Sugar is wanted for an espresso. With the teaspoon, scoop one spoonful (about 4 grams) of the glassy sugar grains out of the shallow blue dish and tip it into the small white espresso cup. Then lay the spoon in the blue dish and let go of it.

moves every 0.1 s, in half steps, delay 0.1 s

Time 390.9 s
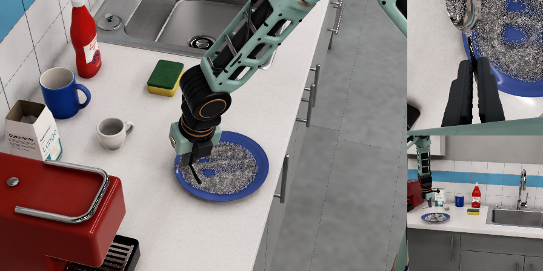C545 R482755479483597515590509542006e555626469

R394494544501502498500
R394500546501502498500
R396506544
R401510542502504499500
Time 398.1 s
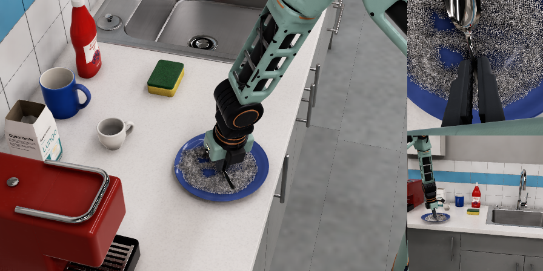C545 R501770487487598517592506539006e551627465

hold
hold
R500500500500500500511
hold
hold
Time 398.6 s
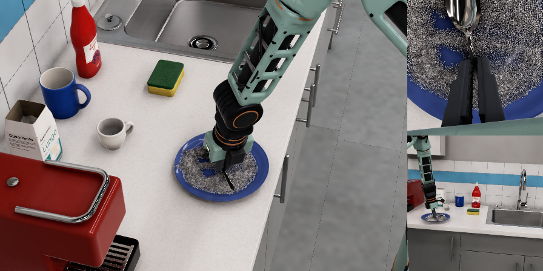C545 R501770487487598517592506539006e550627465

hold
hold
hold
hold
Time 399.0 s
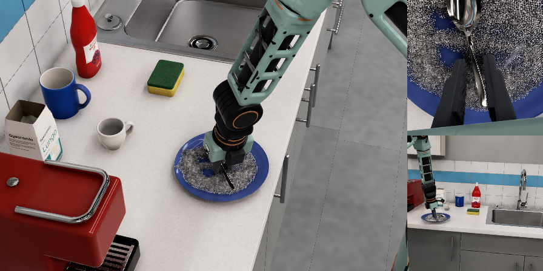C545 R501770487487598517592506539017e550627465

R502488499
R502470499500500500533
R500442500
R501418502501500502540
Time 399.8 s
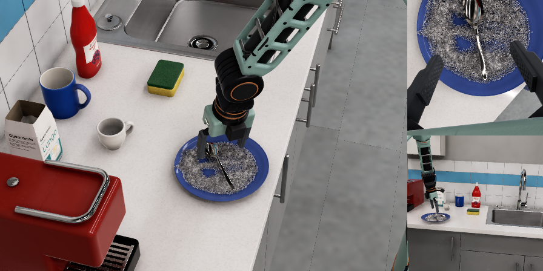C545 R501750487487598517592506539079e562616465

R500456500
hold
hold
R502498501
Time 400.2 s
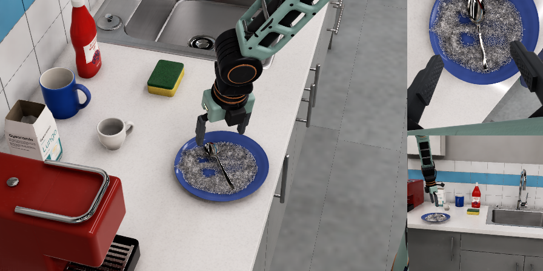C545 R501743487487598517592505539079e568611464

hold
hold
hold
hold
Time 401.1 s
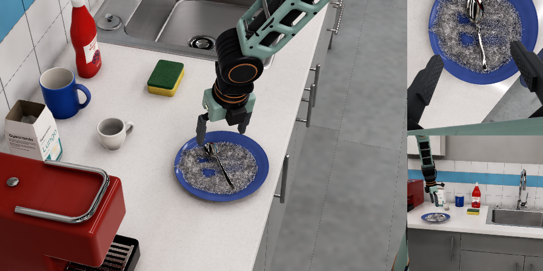C545 R501742487487598517592506539079e569611465

hold
hold
hold
hold
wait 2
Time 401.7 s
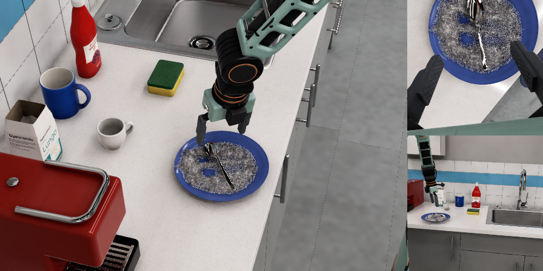C545 R501742487487598517592506539079e569611465

hold
hold
hold
hold
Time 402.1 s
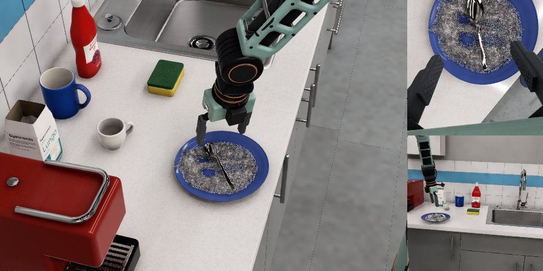C545 R501742487487598517592506539079e569611465

hold
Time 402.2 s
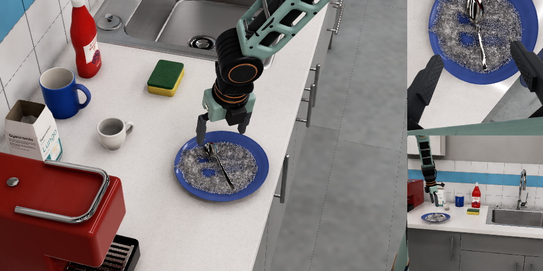C545 R501742487487598517592506539079e569611465

hold
hold
hold
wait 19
R502498499
done
